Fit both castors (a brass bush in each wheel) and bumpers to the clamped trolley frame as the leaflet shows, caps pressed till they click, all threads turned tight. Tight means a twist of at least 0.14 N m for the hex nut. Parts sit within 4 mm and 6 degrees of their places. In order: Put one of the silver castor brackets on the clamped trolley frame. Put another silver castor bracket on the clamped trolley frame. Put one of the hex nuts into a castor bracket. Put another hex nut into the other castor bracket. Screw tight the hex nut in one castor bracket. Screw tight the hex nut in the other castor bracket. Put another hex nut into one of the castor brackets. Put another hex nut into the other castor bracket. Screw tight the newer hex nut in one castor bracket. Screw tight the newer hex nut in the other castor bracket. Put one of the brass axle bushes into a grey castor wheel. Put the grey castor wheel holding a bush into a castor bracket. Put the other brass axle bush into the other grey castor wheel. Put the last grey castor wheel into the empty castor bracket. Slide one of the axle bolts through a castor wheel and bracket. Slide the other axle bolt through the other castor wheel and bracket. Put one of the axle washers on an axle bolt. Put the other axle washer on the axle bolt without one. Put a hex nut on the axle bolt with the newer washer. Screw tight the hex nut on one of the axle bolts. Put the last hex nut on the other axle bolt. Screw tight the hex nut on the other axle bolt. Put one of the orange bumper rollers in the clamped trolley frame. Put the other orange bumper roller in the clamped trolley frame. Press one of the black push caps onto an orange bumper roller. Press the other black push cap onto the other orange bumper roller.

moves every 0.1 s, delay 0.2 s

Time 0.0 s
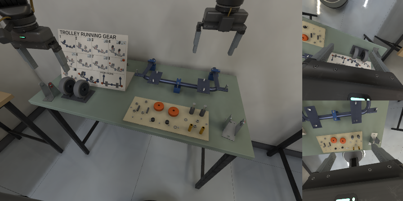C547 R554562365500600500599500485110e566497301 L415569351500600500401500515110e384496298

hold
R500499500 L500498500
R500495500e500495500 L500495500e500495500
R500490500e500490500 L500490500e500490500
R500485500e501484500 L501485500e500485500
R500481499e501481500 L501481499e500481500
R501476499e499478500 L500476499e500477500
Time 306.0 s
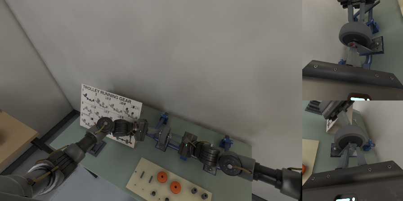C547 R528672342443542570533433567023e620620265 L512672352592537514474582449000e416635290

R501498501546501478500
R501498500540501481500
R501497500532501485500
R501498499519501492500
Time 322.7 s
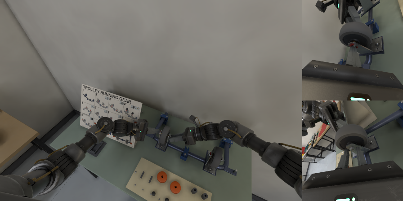C547 R527673341418553518541534584023e616613279 L512672352592537514475582449000e416635290

R502499501546501478500e511514469
R502499501546501478500
R502499502546501478500
R502500501546502478500
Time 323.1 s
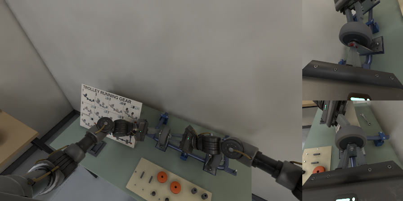C547 R527672342434553553542467585023e621618267 L512672352592537514475582449000e416635290

R502499502546502477500
R502499501546502477500e474529476
R502498501547501477500
R501498500542501480500
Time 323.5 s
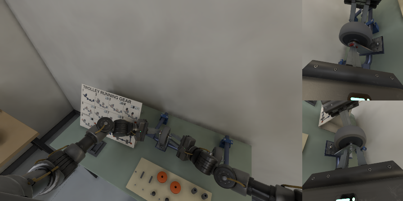C547 R528672343448530580524415547023e614629256 L512672352592537514475582449000e416635290

R500498499534501484500
R500498499523501490500
hold
hold
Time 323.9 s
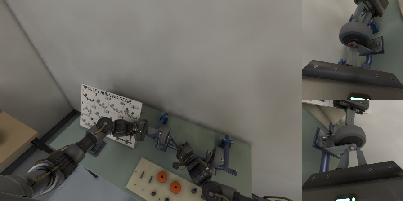C547 R528671343452501588502400503023e605636252 L512672352592537514474582449000e416635290

R500500500500500500500
hold
hold
R501500499500500500477
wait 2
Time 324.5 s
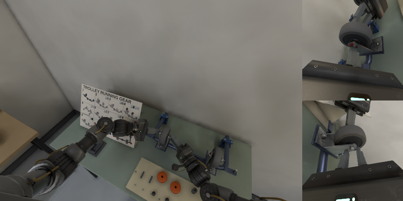C547 R528671343452500588501400500023e604637252 L512672352592537514475582449000e416635290

R500499500
hold
R500500500494500503500
R500500500485500507500
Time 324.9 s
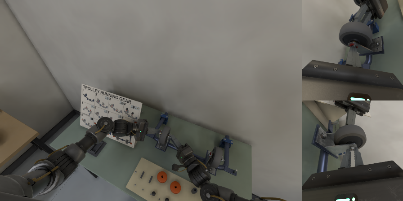C547 R528671343452500588501400500012e604637252 L512672352592537514475582449000e416635290

R500501501473500513500
R500502500464499518500e528480512
R499502499457499521500
R499502499455499522500
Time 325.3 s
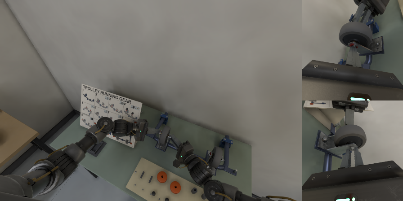C547 R528672343451520585516407532012e611632254 L512672352592537514475582449000e416635290

R499502498454499523500
R499501498455500523500
R498501498455500522500
R498500497454499523500e503475535
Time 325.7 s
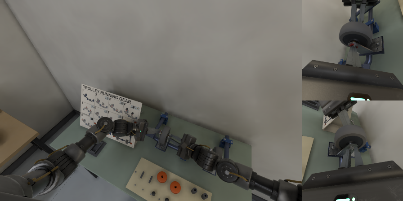C547 R528673342439549563539449577012e620622263 L512672352592537514475582449000e416635290

R498500497453499523500
R499499497453499523500
R498499497453500523500
R498499497454500523500
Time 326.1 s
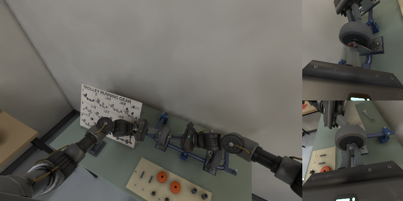C547 R527673341423557528544516589012e619614275 L512672352592537514475582449000e416635290

R498499497454500523500
R498499497456500522500
R498498497457500521500e447488541
R498498498459500520500e442490536
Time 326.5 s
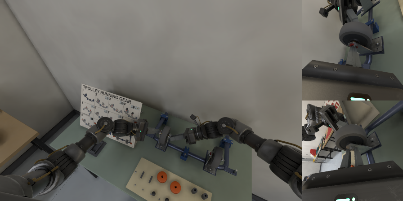C547 R527672340407537498529575559012e606612288 L512672352592537514474582449000e416635290

R499497499461500519500e438500524
R499497500467500516500
R500497499475500512500
R500499499487500507500
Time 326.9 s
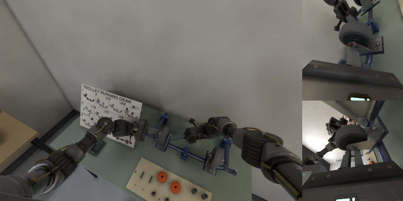C547 R527671340401508486507599512012e584611298 L512672352592537514475582449000e417635290

R500499499496500504511
hold
hold
R500500499
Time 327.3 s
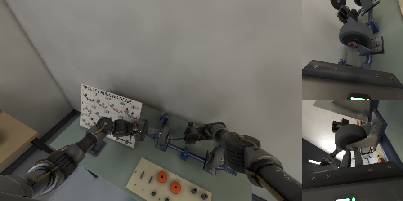C547 R527671340401500485500600500020e576615297 L512672352592537514474582449000e416635290

R500501499503500499500
R500502500511500495500e519489506
R500502501521501489500
R501502500530500485500
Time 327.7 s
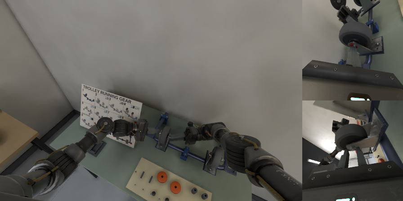C547 R526671340401503485502600506023e579614297 L512672352592537514475582449000e417635290

R502502498535499482500
R503502498539498480500
R504501500543499478500
R503500503545500477500e551505462
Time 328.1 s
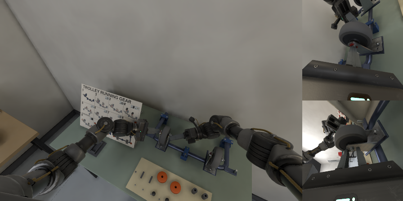C547 R526673340405530493523585547023e600611292 L512672351592537514474582449000e416635290

R503499504546501478500
R502499503546501478500
R502501502546500478500
R502500502546500478500
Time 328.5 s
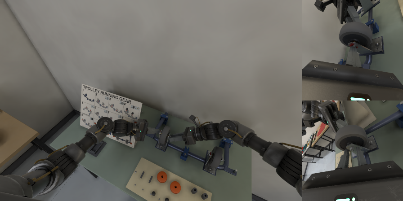C547 R527673341418554519542533585023e617613279 L512672352592537514475582449000e416635290

R502499502546501478500
R502499502546501478500e503520468
R501499502546501478500
R502499502546501478500
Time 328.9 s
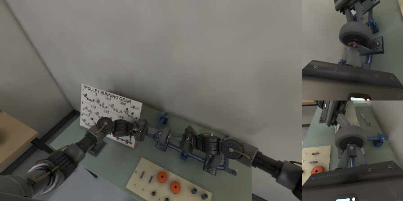C547 R527673342435553554541465584023e621618267 L512672352592537514475582449000e416635290

R502499500546501478500
R502498501546502478500
R501498501547502478500e469527482
R501498500542501480500
